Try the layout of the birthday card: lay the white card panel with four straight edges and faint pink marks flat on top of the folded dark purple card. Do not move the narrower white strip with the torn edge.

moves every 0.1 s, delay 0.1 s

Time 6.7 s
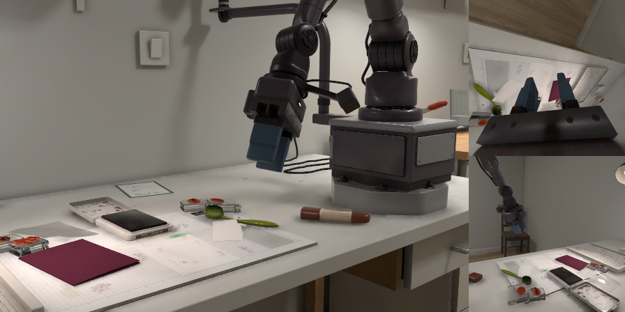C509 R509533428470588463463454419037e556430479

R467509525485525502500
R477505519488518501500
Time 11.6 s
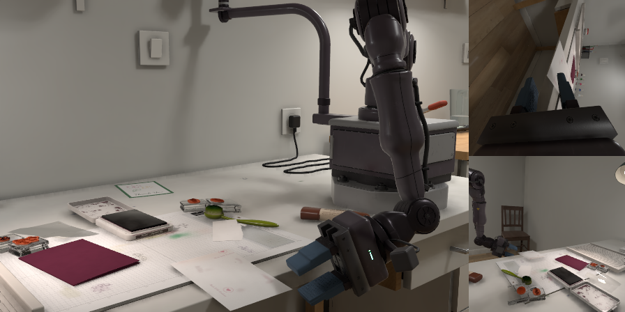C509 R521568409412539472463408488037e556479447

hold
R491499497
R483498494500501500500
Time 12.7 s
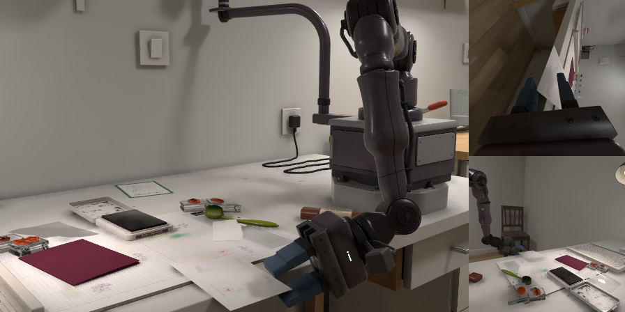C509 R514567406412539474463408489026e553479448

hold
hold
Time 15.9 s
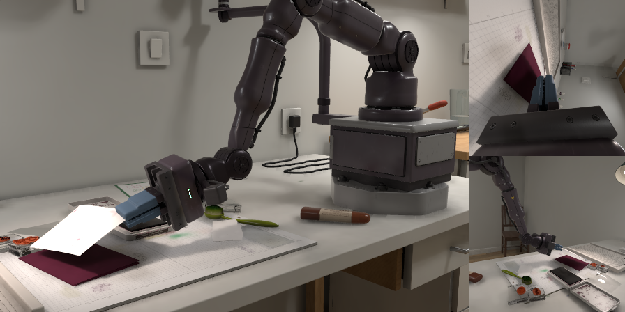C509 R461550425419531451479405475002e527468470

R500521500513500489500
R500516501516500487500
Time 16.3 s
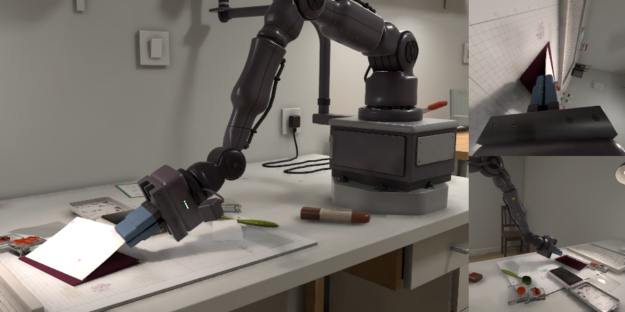C509 R460558424425551458466415459002e529469468

R500502501506500495500
hold
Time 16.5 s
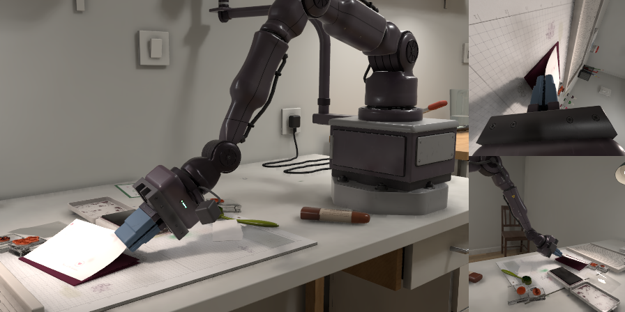C509 R461559424429559463460422452002e531468466

R500500500
hold
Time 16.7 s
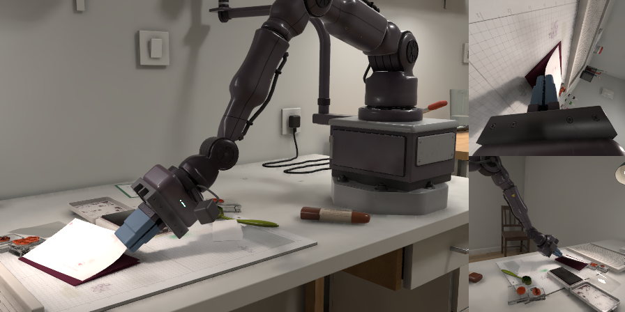C509 R461559425430561464459423450002e531468466

hold
R500500500500500500528
hold
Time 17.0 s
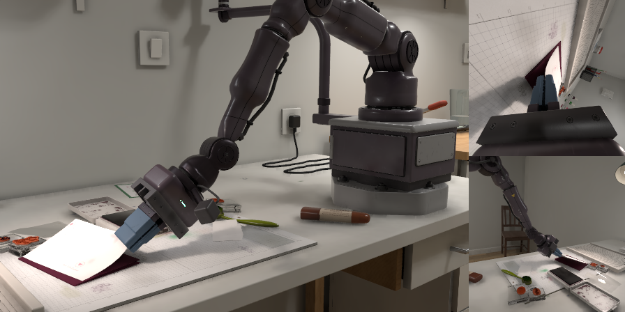C509 R461559425430561464459423450003e531468466

hold
hold
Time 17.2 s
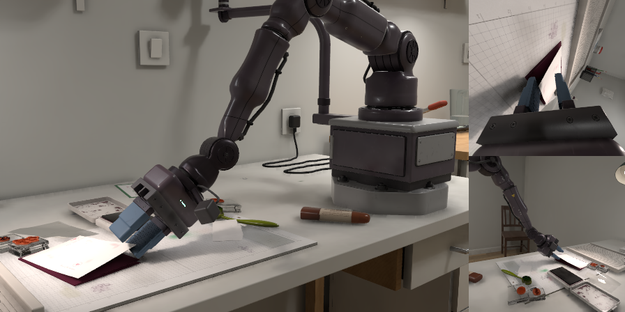C509 R461559425430561464459423450030e531468466

R501500501
R506500507
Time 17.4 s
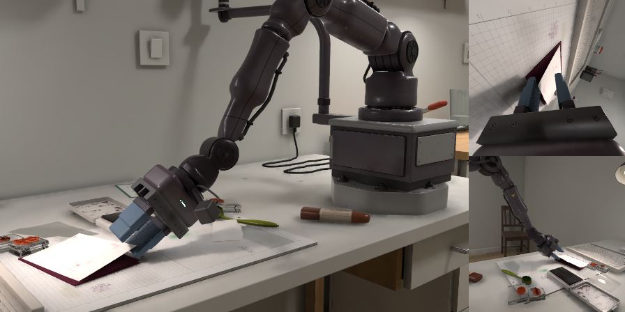C509 R461559425430561464459423450030e531468466

R512497513
R514488517
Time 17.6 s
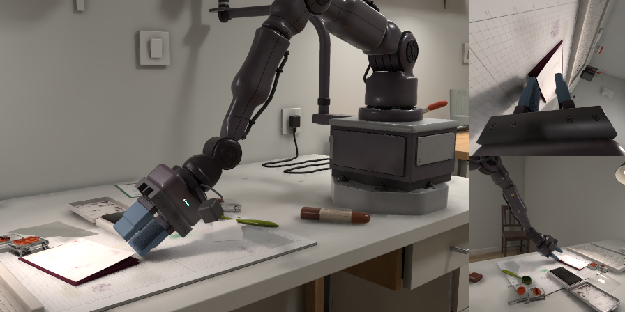C509 R463559427430561464459423450030e531467467

R514477518
R514466515e513464510
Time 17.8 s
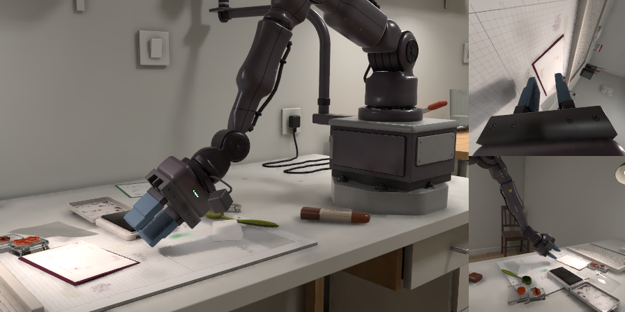C509 R466556431430561464459423451030e531463468

R512461513
R509467510
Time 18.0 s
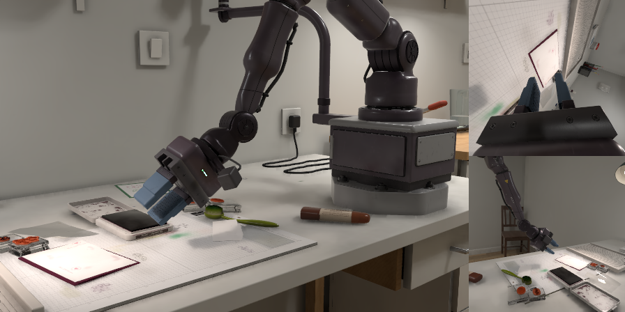C509 R469548434430561464459423451030e534455471

R505477507
R502489503
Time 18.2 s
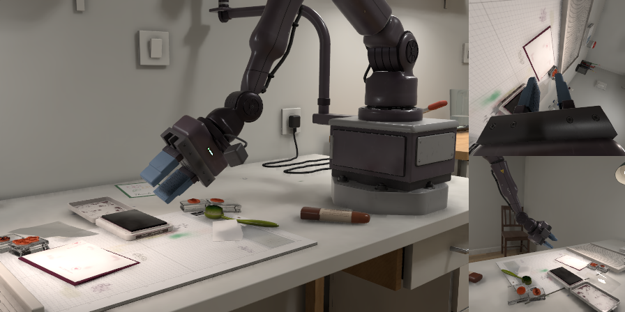C509 R471541436430561464459423451030e537448474

R501497501
hold
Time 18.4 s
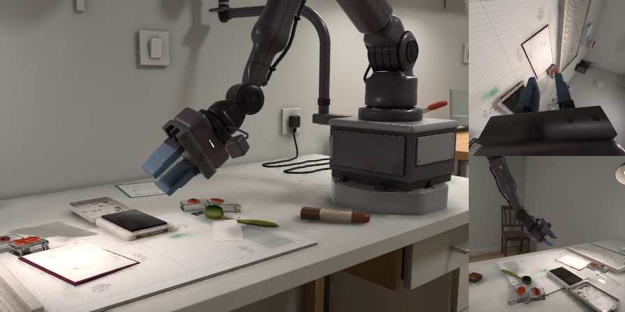C509 R471539436430561464459424450030e538445475

hold
hold
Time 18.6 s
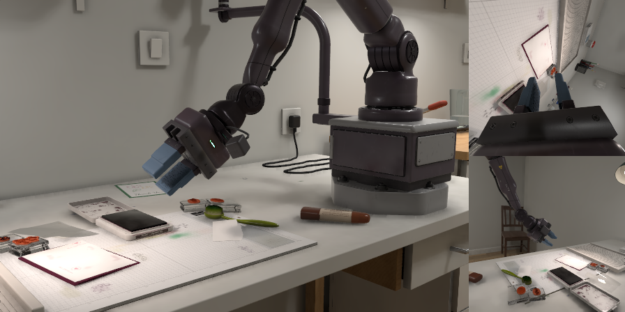C509 R471539436430561464459423450030e538445475

hold
R499500500
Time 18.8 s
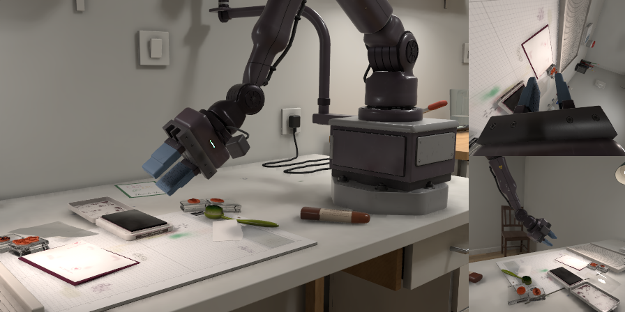C509 R471539436430561464459423450030e538445475

hold
hold
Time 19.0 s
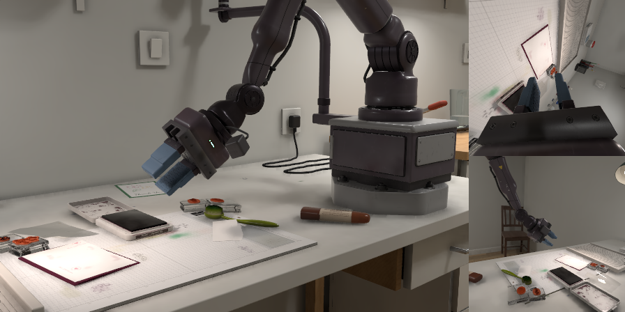C509 R471539436430561464459423450030e538445475

hold
hold
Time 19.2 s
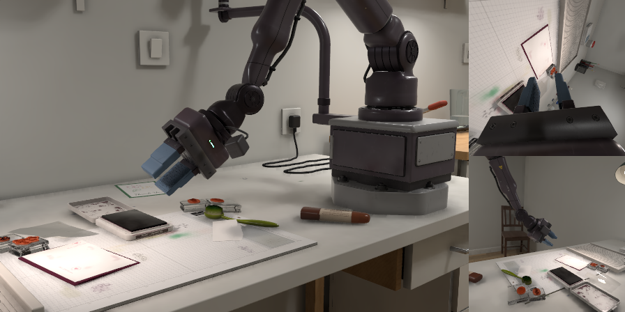C509 R471539436430561464459423450030e538445475

done
